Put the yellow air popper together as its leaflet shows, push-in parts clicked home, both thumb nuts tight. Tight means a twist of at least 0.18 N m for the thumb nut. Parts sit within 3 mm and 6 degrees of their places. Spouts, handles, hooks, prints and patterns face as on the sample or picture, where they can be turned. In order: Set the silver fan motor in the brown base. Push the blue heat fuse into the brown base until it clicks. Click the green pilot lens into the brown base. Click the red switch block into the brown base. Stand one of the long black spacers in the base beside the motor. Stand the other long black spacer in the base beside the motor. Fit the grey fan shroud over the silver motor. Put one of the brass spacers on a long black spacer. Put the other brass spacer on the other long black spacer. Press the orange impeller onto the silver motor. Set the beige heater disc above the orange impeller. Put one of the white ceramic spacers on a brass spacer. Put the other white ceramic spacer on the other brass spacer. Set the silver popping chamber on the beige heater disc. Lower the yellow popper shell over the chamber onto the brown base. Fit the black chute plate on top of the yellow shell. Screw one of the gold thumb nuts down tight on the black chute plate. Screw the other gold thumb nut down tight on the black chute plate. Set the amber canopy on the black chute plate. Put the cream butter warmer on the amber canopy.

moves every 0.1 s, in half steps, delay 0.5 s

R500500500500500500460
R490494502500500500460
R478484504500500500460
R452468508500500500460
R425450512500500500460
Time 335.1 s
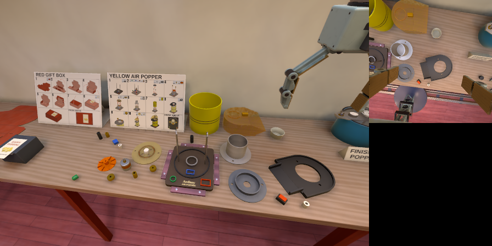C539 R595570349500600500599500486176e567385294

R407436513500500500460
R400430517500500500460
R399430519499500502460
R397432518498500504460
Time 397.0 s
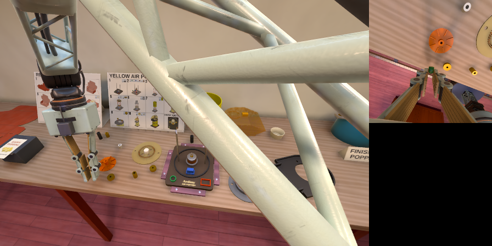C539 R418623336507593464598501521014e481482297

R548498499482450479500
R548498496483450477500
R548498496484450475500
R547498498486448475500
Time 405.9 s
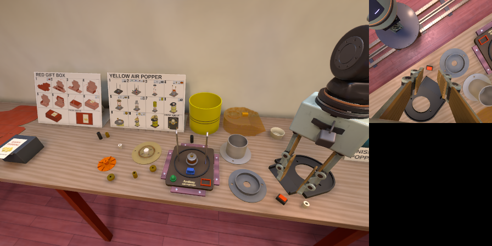C539 R576613317492600494436499577044e582419278

hold
hold
hold
hold
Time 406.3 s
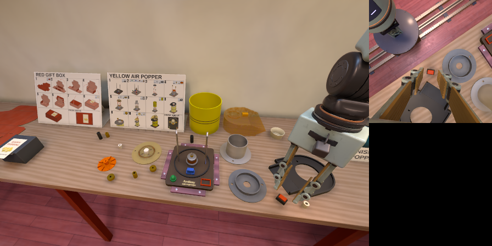C539 R576622317489599491437501578044e584426288

hold
hold
R499500502
hold
hold
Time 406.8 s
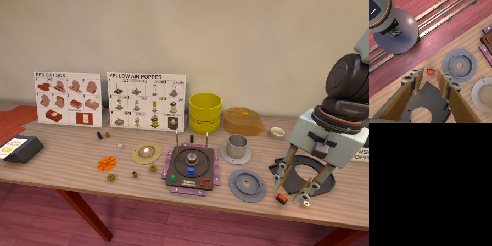C539 R576621317490599491437500578044e584426287

hold
R500512500
R500524500
R500532500500502500500
R499532497
R498528499
R500520500502500501460
R500508500502500501460
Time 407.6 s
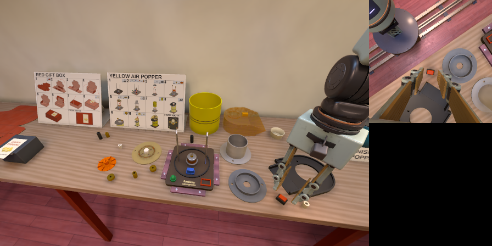C539 R576624317490599491437500578044e584427290

R501502498500500500460
R500500500500500500460
hold
hold
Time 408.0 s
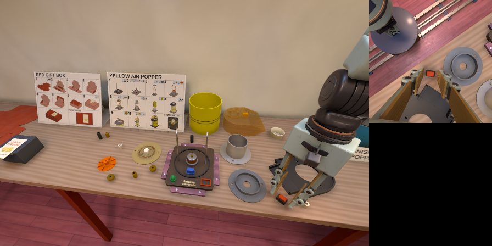C539 R576630317489599491438500578044e584432296

R500498500
R497482501
R487468502500496500500
R453460511500482500500
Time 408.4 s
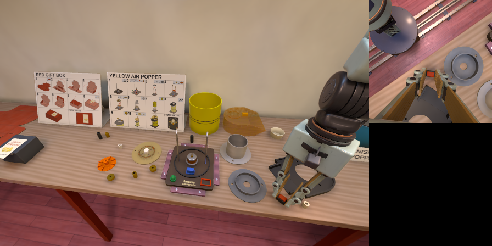C539 R576630317489599491438500578027e584432296

R415464523500468500500
R389472529498460499500
R381482531499456502500
R377488531500456504500
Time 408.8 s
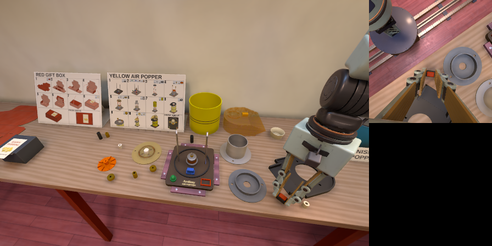C539 R575626317489599492437500578027e584429292

R377488530499456506500
R378488532499456506500
R381490531500458504500
R395496526502464505500
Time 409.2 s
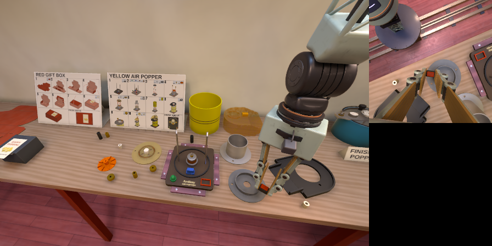C539 R554620323494599489418502557027e566427288

R413504522502474505500
R447514515501486507500
R474520506499494506500
R494514503
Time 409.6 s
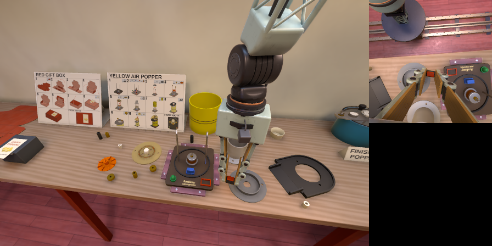C539 R526617330499599486403503525027e548430288

hold
hold
hold
hold
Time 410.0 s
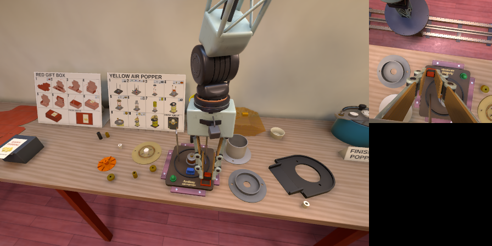C539 R516620333499599486401501514027e540434290

R500510500
R498518499
R498524499
R500520500
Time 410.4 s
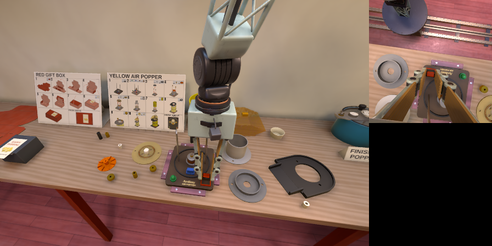C539 R516620333498599486401500515027e541434290

R500516500
R500512500
hold
hold
hold
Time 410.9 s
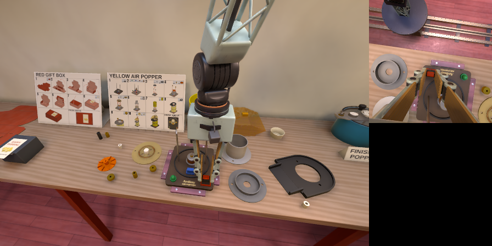C539 R516625333498599486401500515027e539437293

hold
R500506500
R500514500
R500518500
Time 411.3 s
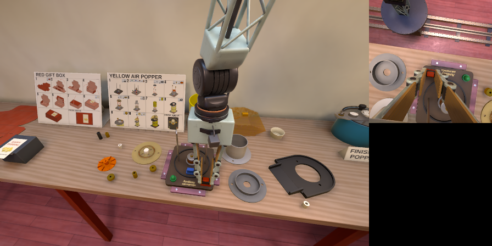C539 R516626333498599486401500515027e539438294

R500520500
hold
hold
R500512500
R500504500
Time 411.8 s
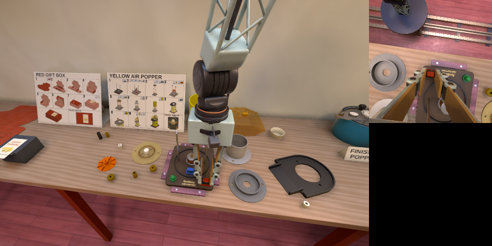C539 R516627333498599486401500515027e538438295

R500502500
R500502500500500500510
hold
hold
R500500500
